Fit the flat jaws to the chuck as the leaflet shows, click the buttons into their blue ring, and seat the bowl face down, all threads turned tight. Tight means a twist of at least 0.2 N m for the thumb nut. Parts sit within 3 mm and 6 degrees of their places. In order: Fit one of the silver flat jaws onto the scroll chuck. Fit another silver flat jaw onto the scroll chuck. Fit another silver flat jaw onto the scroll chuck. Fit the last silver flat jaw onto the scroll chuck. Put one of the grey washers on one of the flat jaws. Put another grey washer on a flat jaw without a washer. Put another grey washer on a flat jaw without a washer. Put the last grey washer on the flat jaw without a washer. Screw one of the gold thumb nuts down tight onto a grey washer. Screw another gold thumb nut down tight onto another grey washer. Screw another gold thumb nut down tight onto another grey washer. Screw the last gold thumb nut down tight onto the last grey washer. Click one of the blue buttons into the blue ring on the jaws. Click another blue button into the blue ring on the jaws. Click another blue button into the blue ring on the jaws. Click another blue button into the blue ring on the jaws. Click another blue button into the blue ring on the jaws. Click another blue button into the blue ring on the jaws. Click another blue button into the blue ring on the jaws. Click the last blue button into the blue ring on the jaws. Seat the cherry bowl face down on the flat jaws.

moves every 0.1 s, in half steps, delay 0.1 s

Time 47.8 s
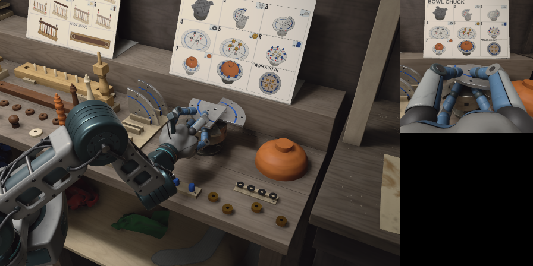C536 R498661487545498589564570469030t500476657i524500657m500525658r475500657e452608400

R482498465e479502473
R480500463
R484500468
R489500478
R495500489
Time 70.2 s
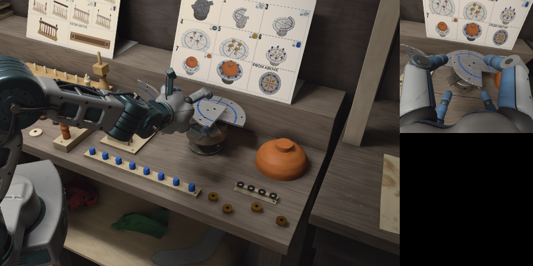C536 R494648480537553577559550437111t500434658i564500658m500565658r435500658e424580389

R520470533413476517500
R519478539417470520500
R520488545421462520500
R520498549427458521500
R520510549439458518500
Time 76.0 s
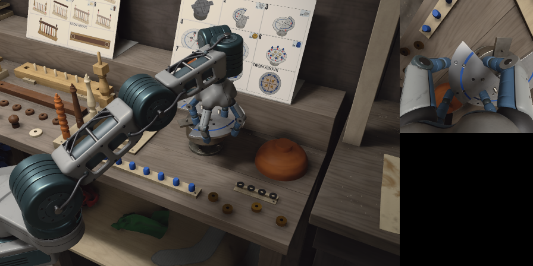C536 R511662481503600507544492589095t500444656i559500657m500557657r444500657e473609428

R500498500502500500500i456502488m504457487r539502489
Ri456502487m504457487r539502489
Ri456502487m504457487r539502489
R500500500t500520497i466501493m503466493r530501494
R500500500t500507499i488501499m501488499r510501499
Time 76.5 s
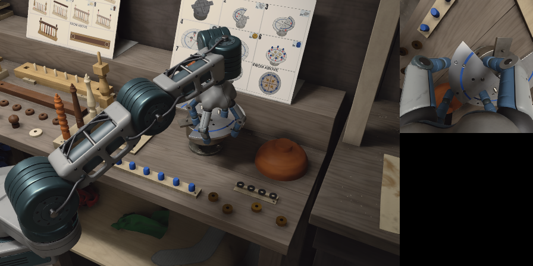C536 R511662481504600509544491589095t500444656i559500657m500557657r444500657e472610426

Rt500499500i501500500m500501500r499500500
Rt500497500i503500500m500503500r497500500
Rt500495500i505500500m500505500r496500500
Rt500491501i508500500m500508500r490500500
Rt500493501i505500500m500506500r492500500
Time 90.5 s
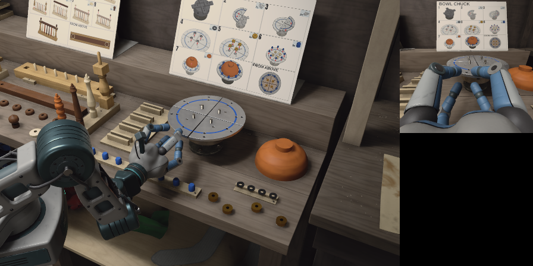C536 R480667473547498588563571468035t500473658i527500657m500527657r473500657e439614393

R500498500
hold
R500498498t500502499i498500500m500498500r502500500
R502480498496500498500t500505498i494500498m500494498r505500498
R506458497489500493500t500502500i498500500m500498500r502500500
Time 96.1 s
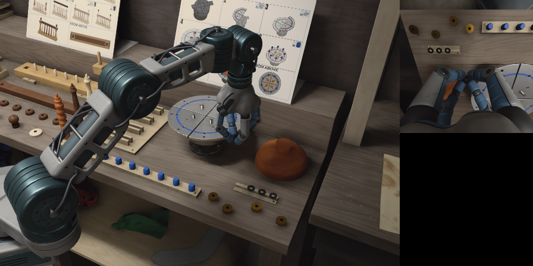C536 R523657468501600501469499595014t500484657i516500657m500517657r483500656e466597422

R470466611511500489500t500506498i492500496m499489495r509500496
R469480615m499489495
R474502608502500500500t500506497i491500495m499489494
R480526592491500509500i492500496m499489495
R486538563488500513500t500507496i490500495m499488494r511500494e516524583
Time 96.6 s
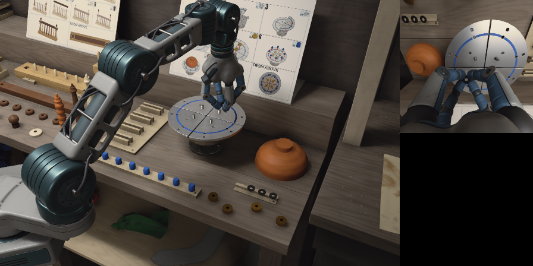C536 R516652496505600506469496595015t500484657i516500657m500517657r482500657e463594438

R492542533491500507500t500507497i491500496m499489495r510500495e506506549
R497532508t500506497i492500496m499490495e498494518
R501514496500500500500i491500496m498489495e496494499
Rt500508497i489500495m498487494r511500495
R500500502t500506497i492500496m498490495r509500495
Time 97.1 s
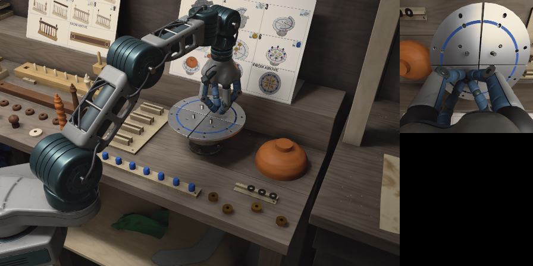C536 R514659502500600500469500595015t500484657i516500657m500517657r482500657e465597449

Rm498490495
Rm498490495
R498502500m498490495
R496506499m498490495
R496508499m498490495
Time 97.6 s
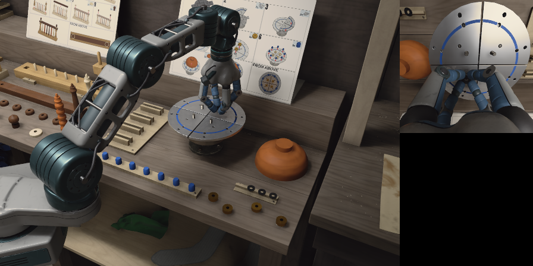C536 R514659502500600500469500595015t500484657i516500657m500517657r482500656e465597449

R500510500m498490495
R500506500m498490495
Rm498490495r510500496
Rm498490495
Rm498490495
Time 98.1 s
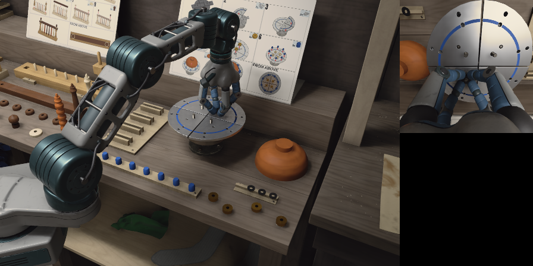C536 R514661502500600500469500595015t500484657i516500657m500517657r482500656e465597449

R500500500m498490495
Rt500503498i496500498m499494497r506500497
Rt500501500i499500500m500499500r501500500
Rt500498500i502500500m500502500r498500500
Rt500496500i504500500m500504500r496500500
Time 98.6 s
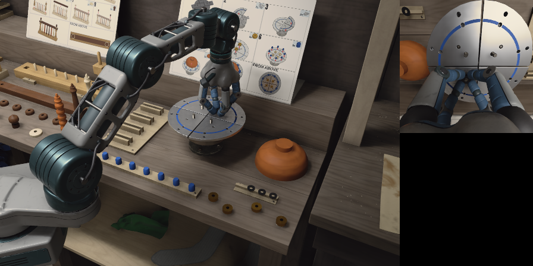C536 R514661502500600500469500595016t500483657i517500657m500518658r481500657e465597449

Rt500493500i507500500m500506500r494500500
Rm500506500r494500500
Rm500504500r497500500
Rt500498500i503500500
hold
hold
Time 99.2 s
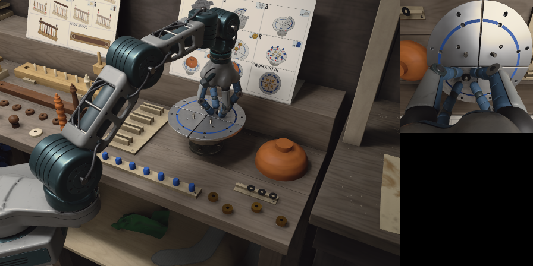C536 R514661502500600500469500595031t500475657i525500657m500525657r475500657e465597449

R500490498
R501470496
R509460477502498498500
R522466438504500497500
R537478402
R543492383500500500500
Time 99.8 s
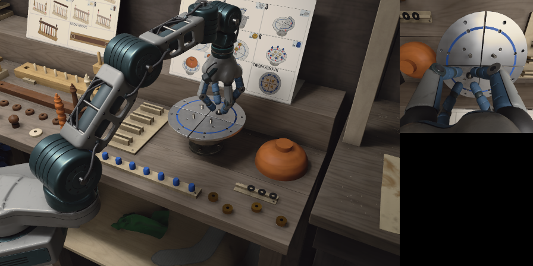C536 R516655497502600501468499595031t500475657i525500657m500525657r475500657e464594444

R543508383
R543520383498500504500
R543532384498500504500
R540550390e517514442
R536568404
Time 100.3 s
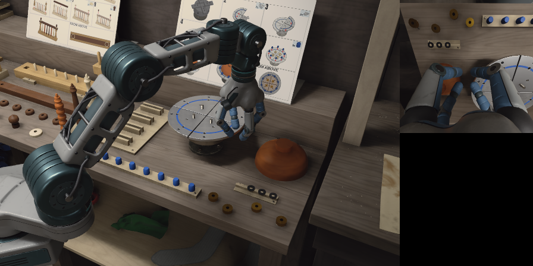C536 R527657466500600501468499595031t500475657i525500657m500525657r475500657e467591425

R528586419
R521596442
R512592467
R506576487
R500558498
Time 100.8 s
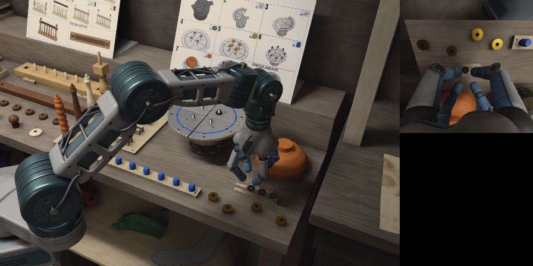C536 R534679448499600501468499595031t500475657i525500657m500525657r475500657e472597416

R500538500
R498518500
R500504500
hold
hold
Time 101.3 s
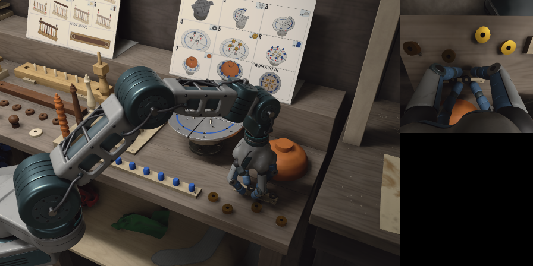C536 R534688447500600500468500595031t500475657i525500657m500525657r475500657e473599417

R502500502
R501500504
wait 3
Rt500504500i496500500m500495500r504500500
hold
Rt500504500
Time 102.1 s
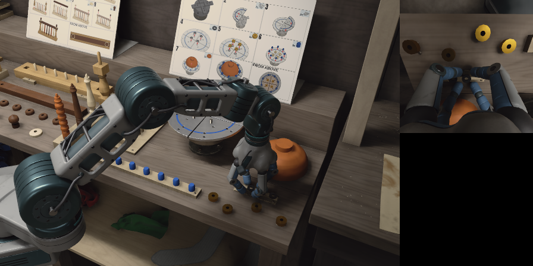C536 R535688448500600500468500595030t500476657i525500657m500524657r476500657e473599417

Rt500504500i496500500m500495500r504500500
Rt500504500i496500500m500495500r504500500
Rt500504500r504500500
Rt500499500i499500500m500501500r504500500
Rt500501500m500498499r501500500
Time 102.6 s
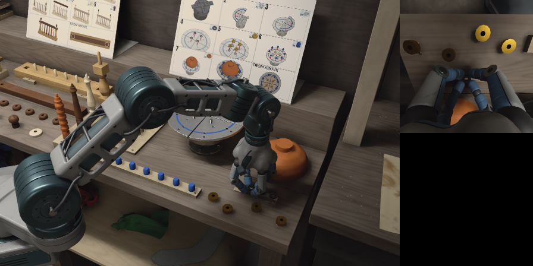C536 R535688448500600500468500595018t500481658i520500657m500518658r481500657e473599417

Rt500505498i493500497m500492497r505500497
Rt500509496i488500494m500486494r511500494
Rt500511494i484500492m500484492r514500492
Rt500510495r513500493
R500490502i486500493r511500494
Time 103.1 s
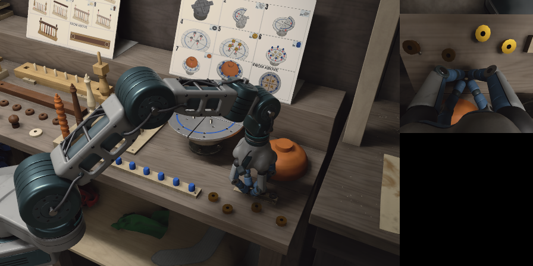C536 R534688448500600500468500595014t500483657i518500657m500516657r484500656e473599417

R500474502
R498448504
R495426507
R487410523
R475406539e476476511
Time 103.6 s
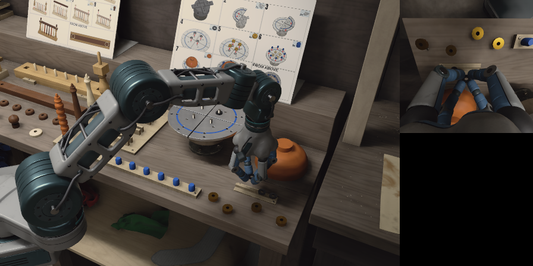C536 R534676449500600501469499595014t500483657i518500656m500516657r484500656e471596417

R465414556
R455428569
R449444582
R444458590500500498500
R442470591502500498500
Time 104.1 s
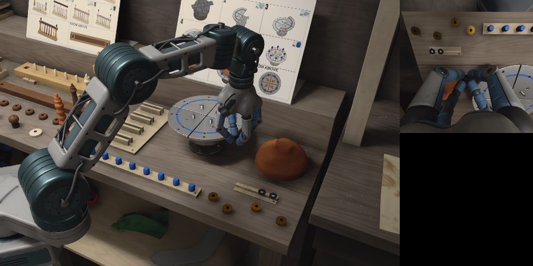C536 R523657466501600501468500595014t500483657i518500656m500516657r484500656e465589423

R440484593502500498500
R445498588
R452512575498500504500
R467520550
R487530525
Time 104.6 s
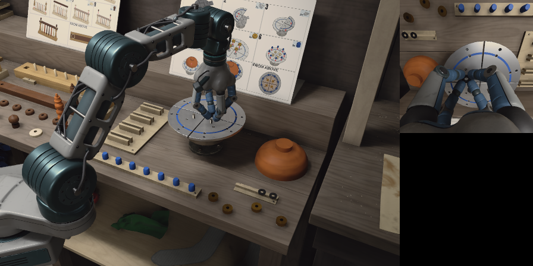C536 R509655488501600500469500595014t500483657i518500656m500516657r484500656e459588434

R495526505500500502500
R500512500
hold
hold
hold
R500502500i486499493m501486493r511499495
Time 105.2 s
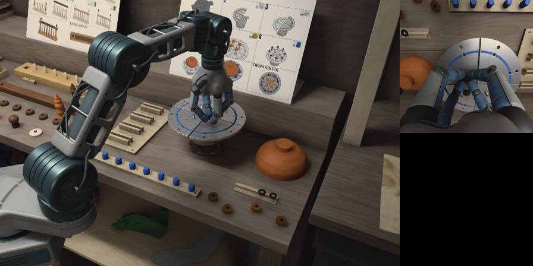C536 R508659489500600500469500595014t500483657i518500656m500516657r484500656e459589436

R500506502
R500508502i486499493m501486492r511499495
R500510500i487499493m501486493r511499495
Ri487499493m501486492r511499494
Ri487499493m501486492r511499494
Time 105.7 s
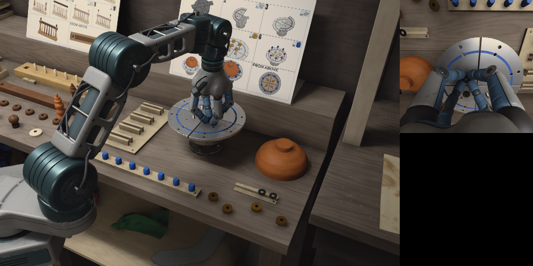C536 R508661490500600500469500595014t500483657i517500656m500516657r484500656e460589436

R500500500i487499494m501486493r511499495
Ri487499494m501486493r511499495
Ri487499494m501486493r511499495
Rt500507497i490499495m501489495r508499496
Rt500502499i497500498m500496498r503500498
Rt500499500i501500500m500501500r499500500
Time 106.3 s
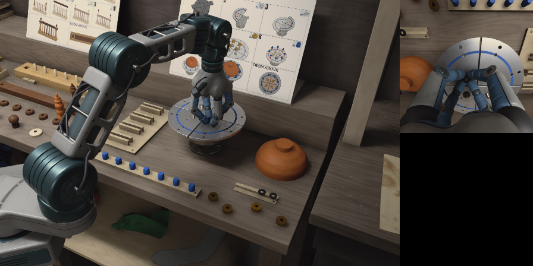C536 R508661490500600500469500595015t500483657i517500657m500516657r484500656e460589436

Rt500497500i503500500m500503500r497500500
Rt500495500i505500500m500505500r495500500
Rt500494500i506500500m500508500r493500500
Ri504500500m500506500
Ri502500501r497500501
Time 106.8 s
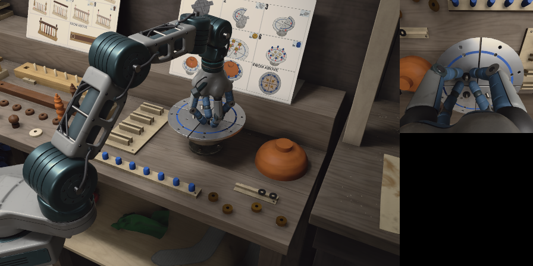C536 R508661490500600500469500595028t500476657i523500657m500523657r478500657e460589436

hold
hold
R500496500r499500500
R500480500500500498500e496502498
R505462495
R522458467505500495500
